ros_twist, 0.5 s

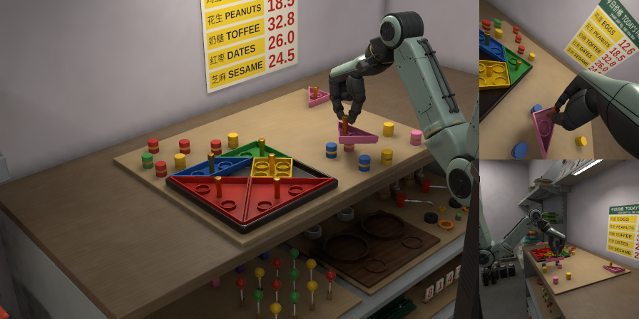R 475 225 117, 3 1 -100, 81 59 3, 2, tips 20 40 148, 22 70 150, 8 54 78, -13 51 69. Base. Camera -898 452 726, 89 2 -46, 0 -100 -4

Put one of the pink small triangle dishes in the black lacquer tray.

twist: {linear: {x: -0.147, y: 0.163, z: -0.005}, angular: {x: -0.02, y: 0.04, z: -0.01}}
gripper: {position: 0.000}
thumb: {thumb_x: 0.000, thumb_y: 0.000, thumb_z: 0.000}
index: {index_x: 0.000, index_y: 0.000, index_z: 0.000}
middle: {middle_x: 0.000, middle_y: 0.000, middle_z: 0.000}
ring: {ring_x: 0.000, ring_y: 0.000, ring_z: 0.000}
cmd_vel: {linear: {x: 0.000, y: 0.000}, angular: {z: 0.000}}
